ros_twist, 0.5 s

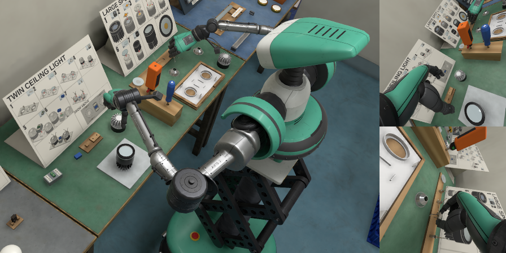R 585 -207 60, 49 -2 -87, 17 98 7, 7, tips 15 29 125, 16 59 126, 6 44 69, -10 41 61, -22 40 55. L 447 322 222, 1 0 -100, -81 58 -1, 83, tips 15 2 125, 24 -95 125, 7 -96 125, -10 -41 66, -21 -39 59. Base. Camera -141 1099 1384, 25 -59 -77, -80 -57 18

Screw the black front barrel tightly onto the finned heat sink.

right_twist: {linear: {x: -0.044, y: -0.047, z: 0.024}, angular: {x: 0.29, y: 0.86, z: -0.41}}
right_gripper: {position: 0.000}
right_thumb: {thumb_x: 0.000, thumb_y: 0.000, thumb_z: 0.000}
right_index: {index_x: 0.000, index_y: 0.000, index_z: 0.000}
right_middle: {middle_x: 0.000, middle_y: 0.000, middle_z: 0.000}
right_ring: {ring_x: -0.002, ring_y: 0.000, ring_z: -0.002}
right_little: {little_x: 0.000, little_y: 0.000, little_z: 0.000}
left_twist: {linear: {x: 0.000, y: 0.000, z: 0.000}, angular: {x: 0.00, y: 0.00, z: 0.00}}
left_gripper: {position: 0.083}
left_thumb: {thumb_x: 0.000, thumb_y: 0.000, thumb_z: 0.000}
left_index: {index_x: 0.000, index_y: 0.000, index_z: 0.000}
left_middle: {middle_x: 0.000, middle_y: 0.000, middle_z: 0.000}
left_ring: {ring_x: 0.000, ring_y: 0.000, ring_z: 0.000}
left_little: {little_x: 0.000, little_y: 0.000, little_z: 0.000}
cmd_vel: {linear: {x: 0.000, y: 0.000}, angular: {z: 0.000}}
